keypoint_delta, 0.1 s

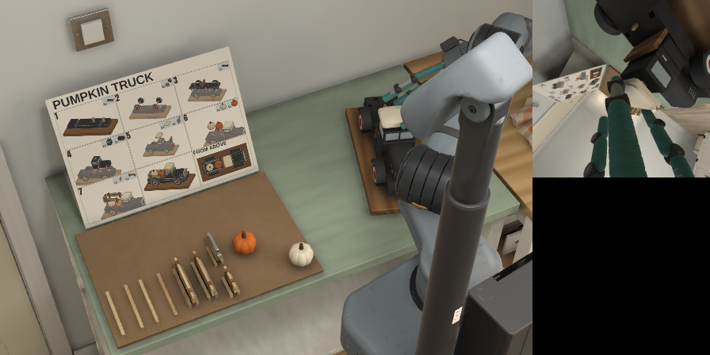R 257 1329 1437, -81 58 -9, 57 82 6, 67. Base. Camera 1519, -2 73 68, 100 2 0

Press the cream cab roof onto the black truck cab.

R503505501508512502491488500 B500500500
